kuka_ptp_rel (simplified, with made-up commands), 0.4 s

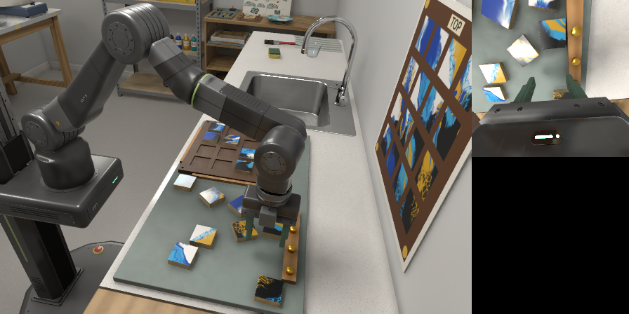R joints 13 54 51 0 75 -99, 680 -213 83, -1 1 -100, 100 -8 -1, 63. Torso joints 487. Base. Camera 675 -714 642, -11 81 -58, 98 17 5

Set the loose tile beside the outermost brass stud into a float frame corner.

PTP_REL {A1 5.81, A2 7.39, A3 -12.47, A4 0.03, A5 4.93, A6 -5.02}
